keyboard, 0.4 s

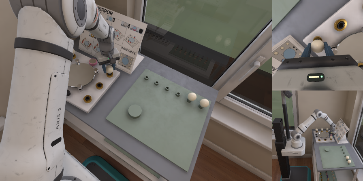R -103 594 543, 0 100 1, -88 0 -48, 43. Base. Camera 671, 7 82 56, 100 -8 0

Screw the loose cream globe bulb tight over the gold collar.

> d1 e48 x10
